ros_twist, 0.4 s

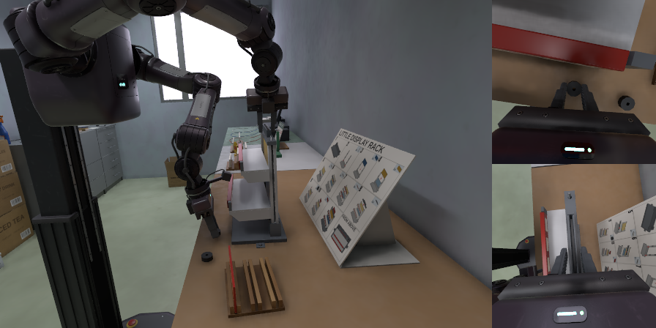R 534 -7 303, 2 47 -88, 100 -1 2, 26. L 365 -100 21, 26 2 -97, 9 -100 0, 28. Base. Camera 453 -821 416, 2 96 -26, 100 -3 -5

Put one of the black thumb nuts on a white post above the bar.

right_twist: {linear: {x: -0.011, y: -0.032, z: 0.110}, angular: {x: -0.04, y: 0.02, z: -0.11}}
right_gripper: {position: 0.026}
left_twist: {linear: {x: -0.035, y: 0.031, z: 0.112}, angular: {x: 0.00, y: 0.00, z: 0.00}}
left_gripper: {position: 0.000}
cmd_vel: {linear: {x: 0.000, y: 0.000}, angular: {z: 0.000}}
